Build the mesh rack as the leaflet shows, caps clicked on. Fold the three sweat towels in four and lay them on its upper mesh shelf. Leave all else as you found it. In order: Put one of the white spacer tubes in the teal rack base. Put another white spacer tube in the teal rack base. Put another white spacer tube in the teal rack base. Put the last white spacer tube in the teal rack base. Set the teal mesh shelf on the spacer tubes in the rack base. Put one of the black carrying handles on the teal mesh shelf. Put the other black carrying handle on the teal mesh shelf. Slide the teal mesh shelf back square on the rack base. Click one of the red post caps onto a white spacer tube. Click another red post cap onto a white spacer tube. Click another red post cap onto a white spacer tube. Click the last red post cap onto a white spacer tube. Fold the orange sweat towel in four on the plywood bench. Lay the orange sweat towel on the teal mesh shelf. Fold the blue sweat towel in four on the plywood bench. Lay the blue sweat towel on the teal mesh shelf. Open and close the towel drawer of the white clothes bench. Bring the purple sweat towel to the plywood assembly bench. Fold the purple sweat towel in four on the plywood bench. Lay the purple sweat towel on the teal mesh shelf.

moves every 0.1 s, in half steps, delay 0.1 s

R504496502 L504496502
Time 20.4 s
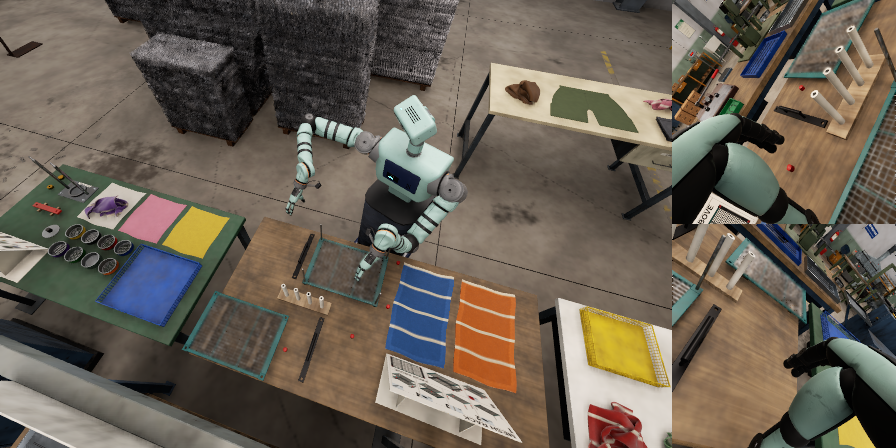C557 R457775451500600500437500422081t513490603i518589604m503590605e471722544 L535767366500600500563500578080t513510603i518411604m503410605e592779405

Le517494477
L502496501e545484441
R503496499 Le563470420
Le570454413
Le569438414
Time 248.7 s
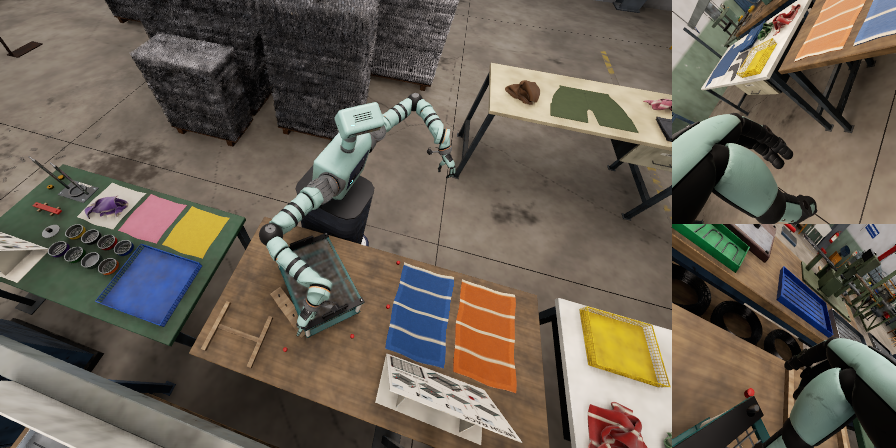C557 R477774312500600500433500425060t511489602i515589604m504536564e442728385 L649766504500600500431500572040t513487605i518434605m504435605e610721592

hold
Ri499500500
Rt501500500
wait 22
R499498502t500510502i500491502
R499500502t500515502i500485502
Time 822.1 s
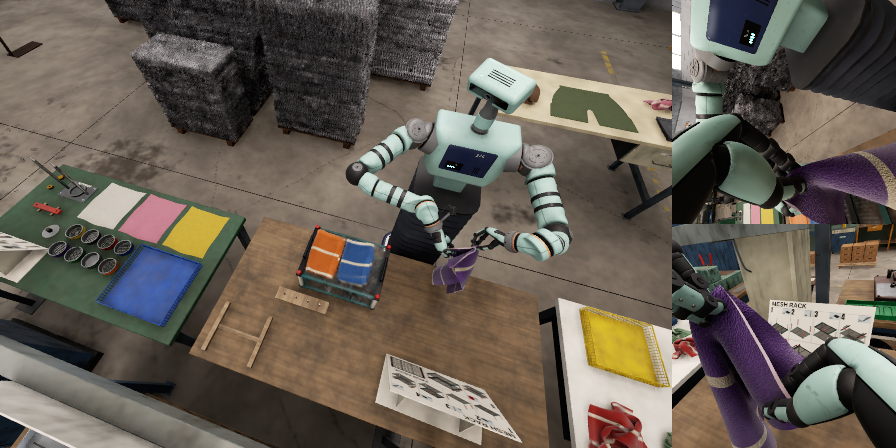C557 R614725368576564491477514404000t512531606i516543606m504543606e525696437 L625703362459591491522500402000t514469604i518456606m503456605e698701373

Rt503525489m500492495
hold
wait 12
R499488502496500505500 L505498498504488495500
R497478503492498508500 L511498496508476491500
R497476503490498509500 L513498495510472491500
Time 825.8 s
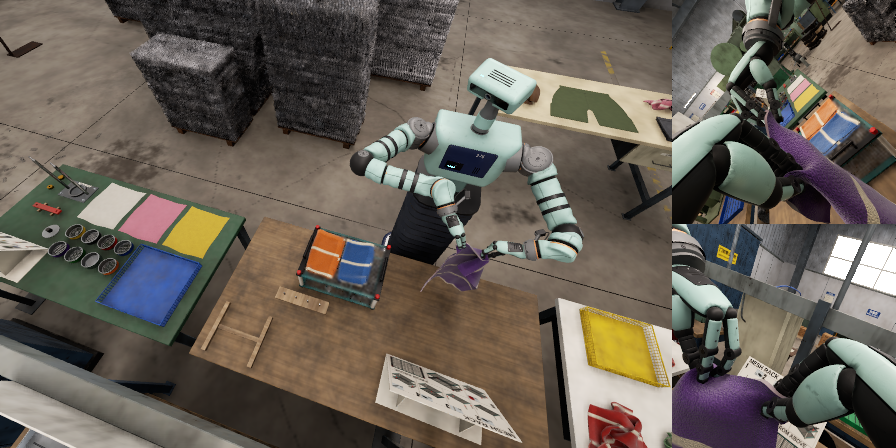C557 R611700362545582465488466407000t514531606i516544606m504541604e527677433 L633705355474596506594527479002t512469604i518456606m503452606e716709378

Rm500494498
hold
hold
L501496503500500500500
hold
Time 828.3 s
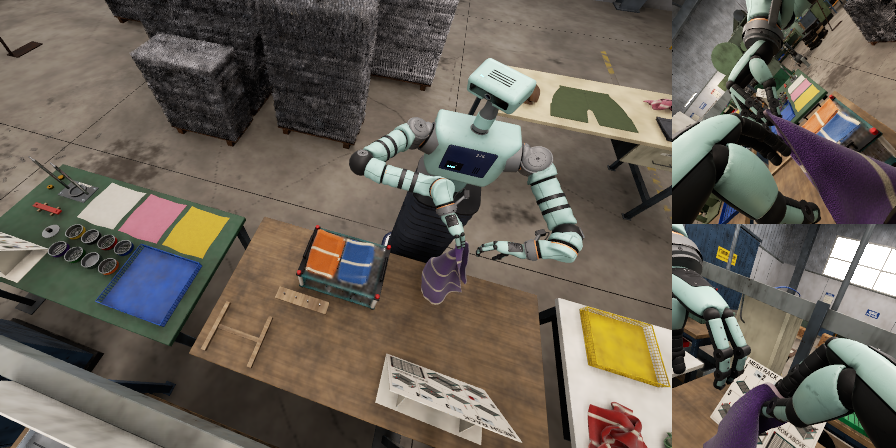C557 R610700362546582465488466407000t514531606i516543606m503542605e527677433 L633705355474596506594527480050t513492605i518430605m503429605e716709378

L498498504499500497500
hold
hold
hold
hold
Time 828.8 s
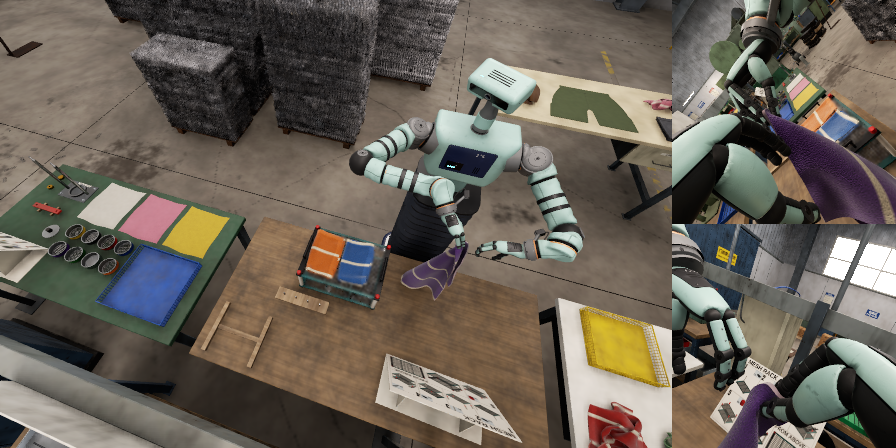C557 R610700362546582465488466407000t514531606i516543606m503542605e527677433 L633705355475597505594526479050t513492605i518430605m503429605e716709378

hold
hold
R501496503499500502500 L506496501503496499500
R501494503497500503500 L513492499503494497500
R501492503496500505500 L520486500506490496500
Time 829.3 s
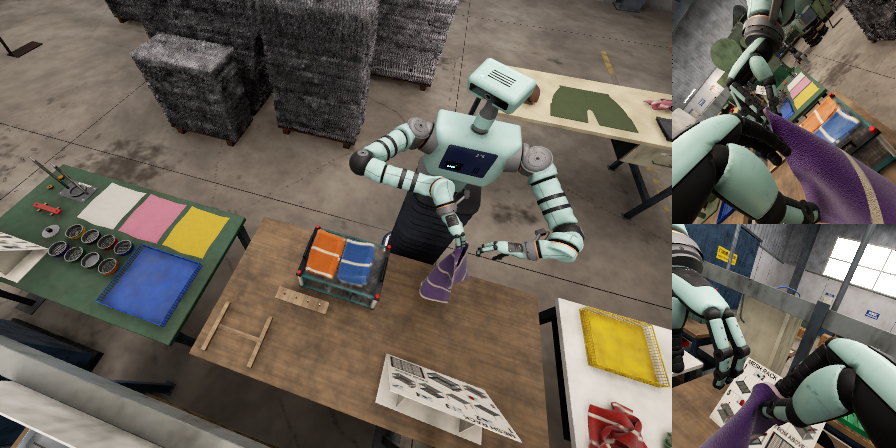C557 R610699362545582464489466407000t514531606i516543606m503542605e527677433 L634705355475597506595526482050t513492605i518430605m503429605e716709378

R502492501498500506500 L522482499507484494500
R502490501497500507500 L525478498508482492500
R500488500495500507500 L527478498510482491500
R500488500495500507500 L525482498511482494500
R500490500497500507500 L523486497511484496500
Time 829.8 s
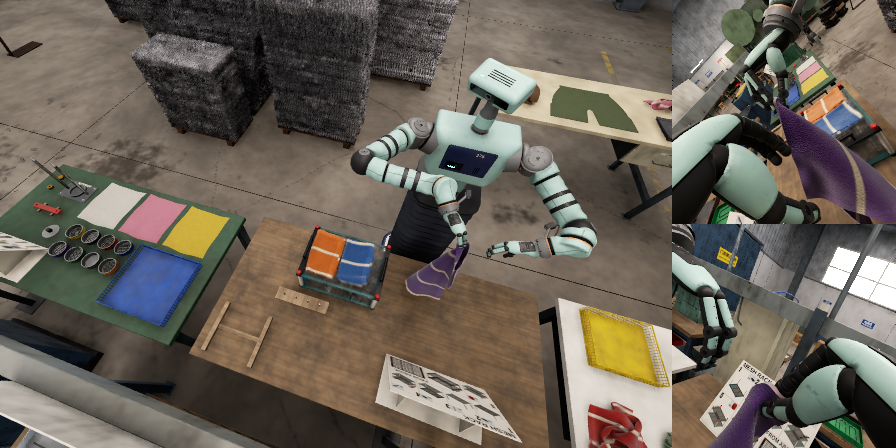C557 R610698361540583461491461408000t514531606i516543606m503542605e528676433 L641701354480597511598520498050t513492605i518430605m503429605e722703379

R499490502497500507500 L522492499512484498500
R499488502495500507500 L520500498513482499500
R502488501494500508500 L518506499513482501500
R502490501494500508500 L515510500512482503500
R502490501497500507500 L517512501514484504500
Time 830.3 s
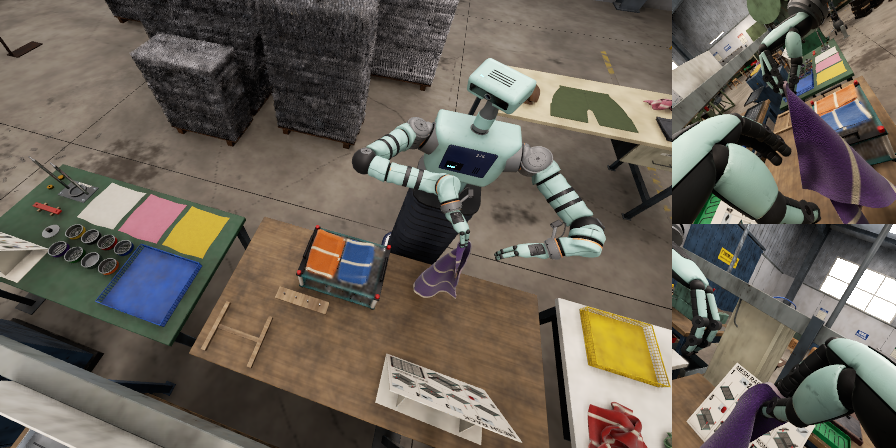C557 R610695360534584458494457410000t514531606i516543606m503542605e529674432 L646701352478596519597519517050t513492605i518430605m503429605e729701381

R500490500497500507500 L518512499514484504500
R500490500495500507500 L516512498514482504500
R499488502495500507500 L515512500514482504500
R499488502497498507500 L514512502512484503500
R499490502497498507500 L515512500512484503500
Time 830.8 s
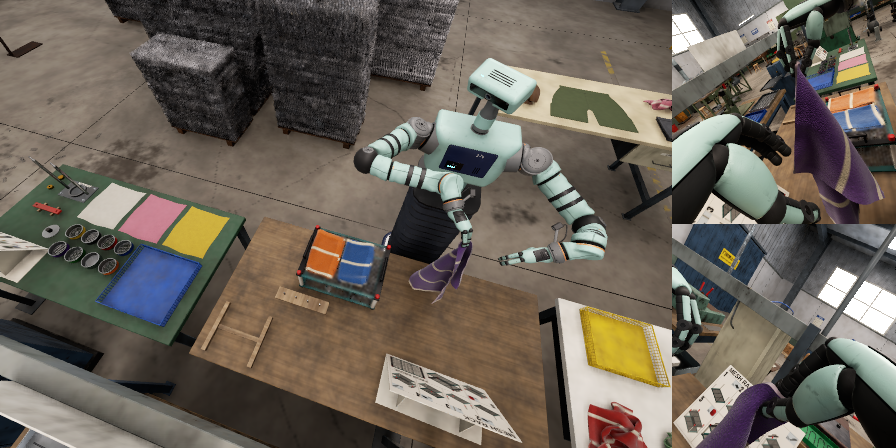C557 R610693359528585455497454411000t514531606i516543606m503542605e530672431 L651705352471592527592519536050t513492605i518430605m503429605e735704385

R500490500495500507500 L517510501514482504500e515516515
R502488501495500507500 L517510501514482504500
R502488501495500507500 L515512500512484503500
R499490502494500508500 L515512500512484503500
R497490501496500509500 L515512500514482504500
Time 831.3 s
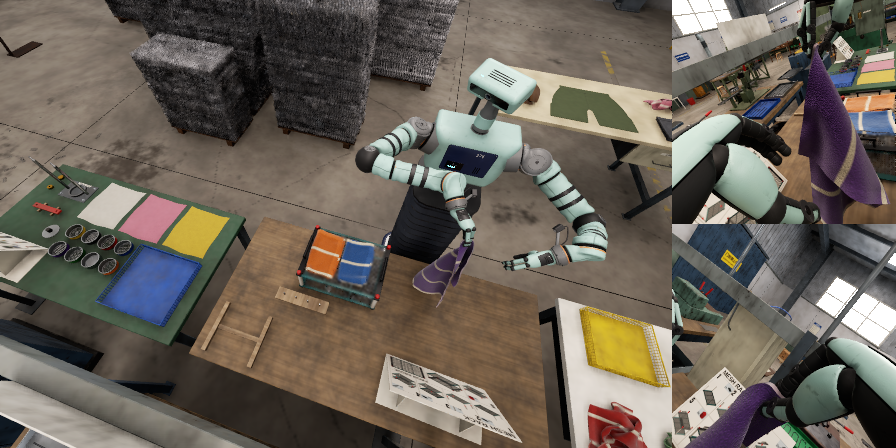C557 R611691359522584451501450413000t514531606i516543606m503542605e531670430 L655709351463587533584516552050t513492605i518430605m503429605e740708390

R499488502497500507500 L515512500514482504500
R500488500495500507500 L514512502511484505500
R500490500495500507500 L515512500512484503500
R499490502495500507500 L517512501514482504500
R499490502495500507500 L514512502514482504500
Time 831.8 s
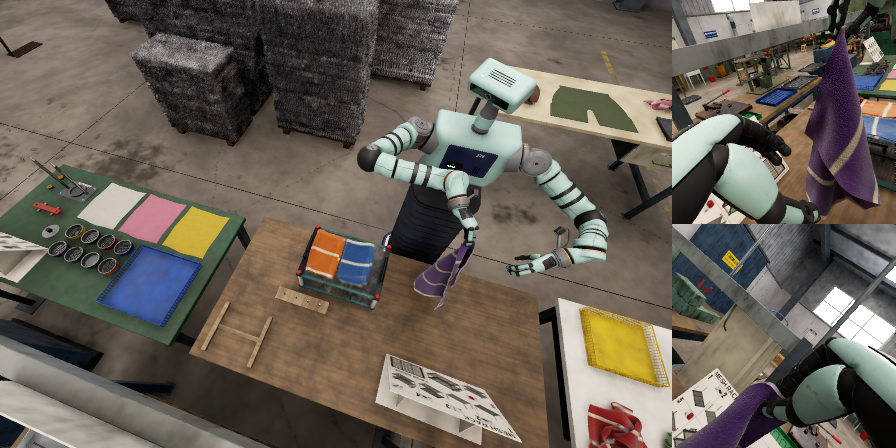C557 R611689358516584448505447415000t514531606i516543606m503542605e533668429 L659713350454581536573512567050t513492605i518430605m503429605e746710395

R499490502497500507500 L514512502514484504500
R499490502497500507500 L517510501512484503500
R500490500495500507500 L515510500512482503500
R500490500495500507500 L514512502514484504500
R499490502497500507500 L513510501512486503500
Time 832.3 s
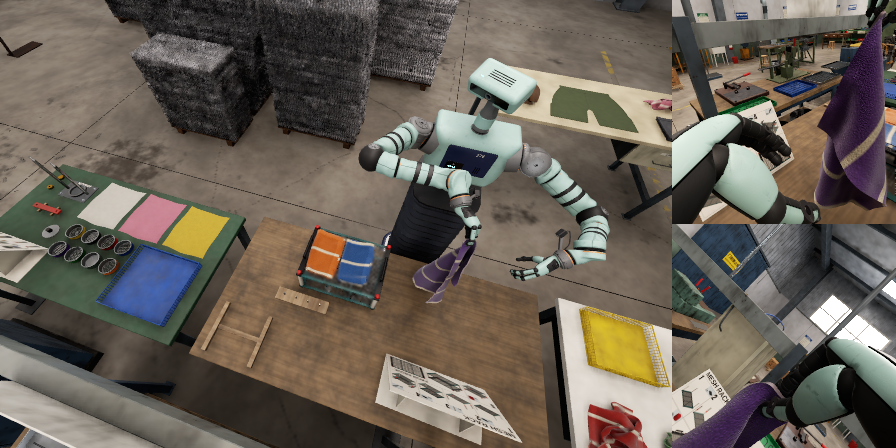C557 R611687357511583445509444418000t514531606i516543606m503542605e534666428 L664717350445574538560504580050t513492605i518430605m503429605e751710400

R498492504498500506500 L510506502508488501500
R498494504497500503500 L506504502504492502500
R498494504 L503502503504494502500
hold
hold
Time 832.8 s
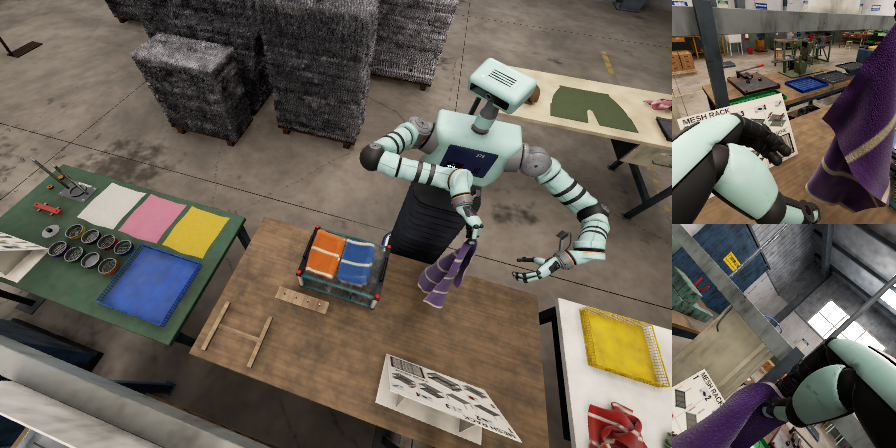C557 R611686357508582443511443419000t514531606i516543606m503542605e535665428 L666719350440570538553500585050t513492605i518430605m503429605e754711404

hold
hold
hold
R496496505
L497496503
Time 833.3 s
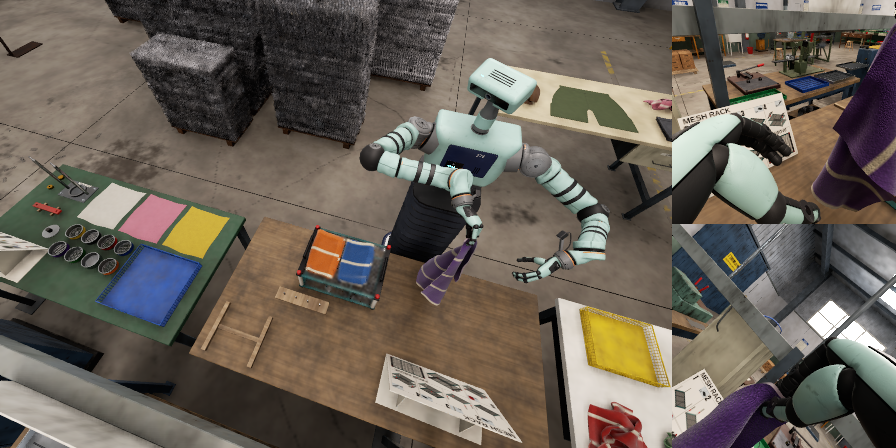C557 R611686357508582443511443419000t514531606i516543606m503542605e535665428 L666719350440570538553500585050t513492605i518430605m503429605e754711404

R496498505
hold
hold
hold
hold
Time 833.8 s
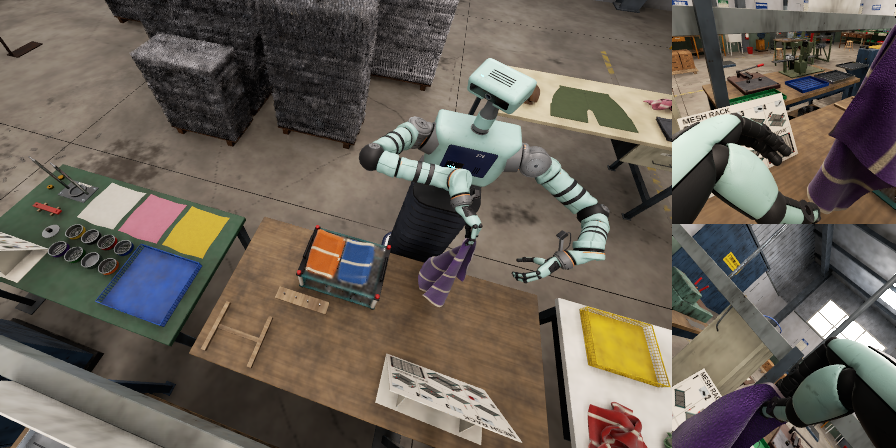C557 R610686357508582443511443419000t514531606i516543606m503542605e534666428 L666719350440570538553500585050t513492605i518430605m503429605e754711404

hold
hold
hold
hold
hold
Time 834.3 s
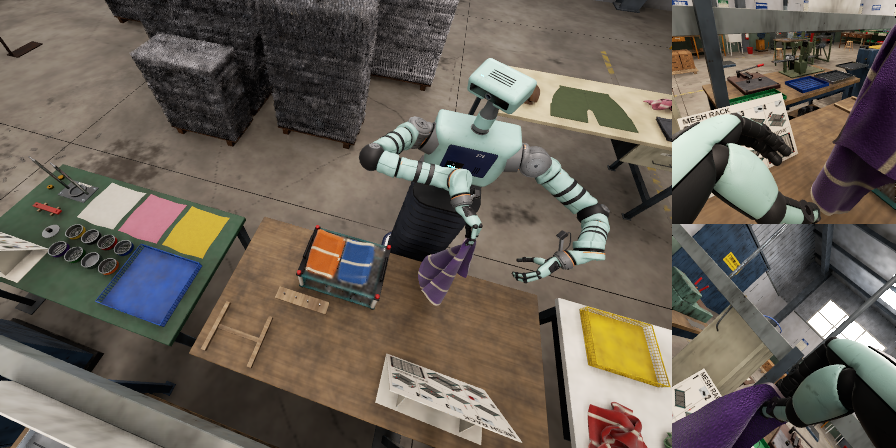C557 R610686357508582443511443419000t514531606i516543606m503542605e534666428 L666719350440570538553500585050t513492605i518430605m503429605e754711404

hold
hold
hold
hold
hold
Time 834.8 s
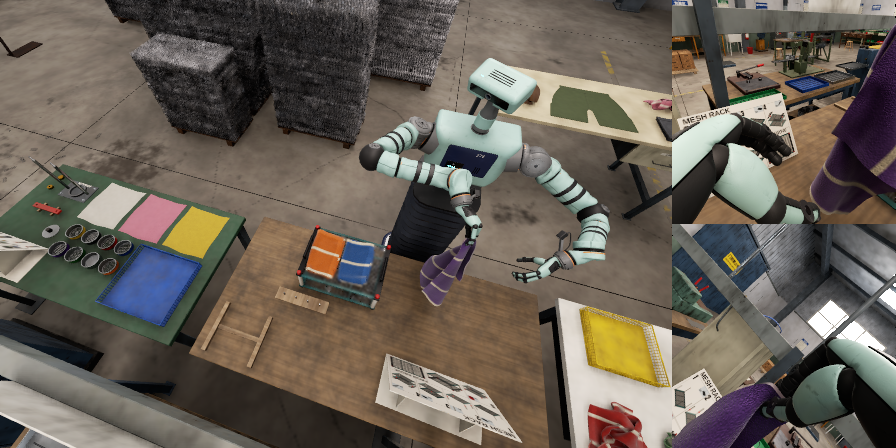C557 R610686357508582443511443419000t514531606i516543606m503542605e534666428 L666719350440570538553500585050t513492605i518430605m503429605e754711404

hold
hold
hold
hold
hold
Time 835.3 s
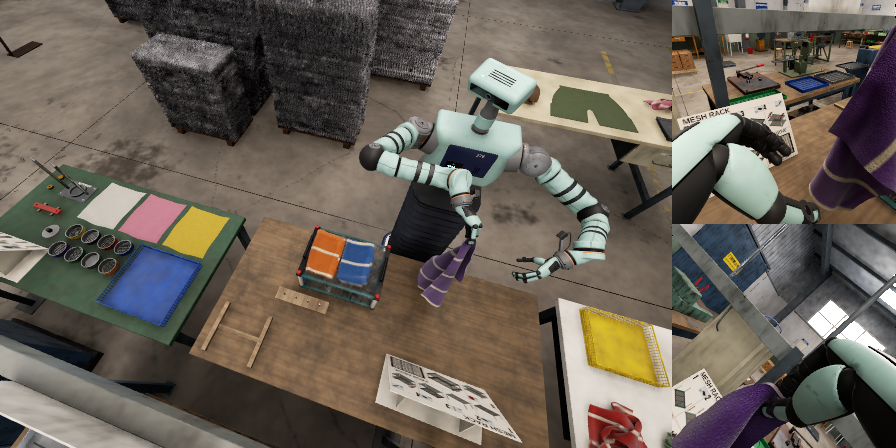C557 R610686357508582443511443419000t514531606i516543606m503542605e534666428 L666719350440570538553500585050t513492605i518430605m503429605e754711404

hold
hold
hold
hold
hold
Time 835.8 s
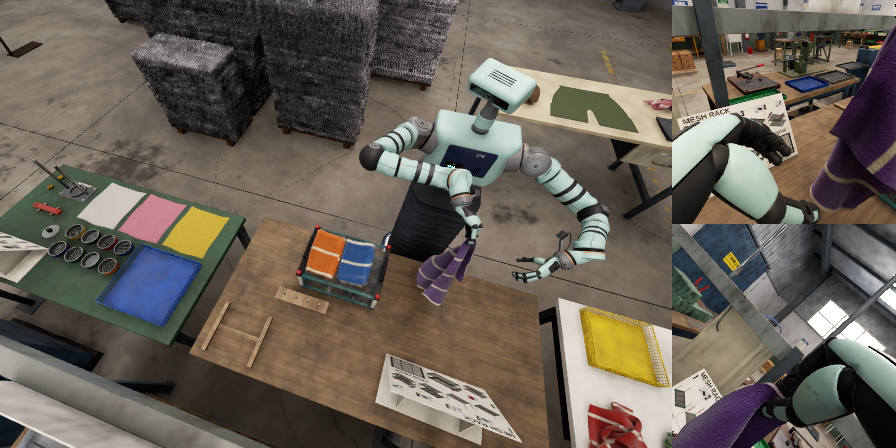C557 R610686357508582443511443419000t514531606i516543606m503542605e534666428 L666719350440570538553500585050t513492605i518430605m503429605e754711404

hold
hold
hold
hold
hold
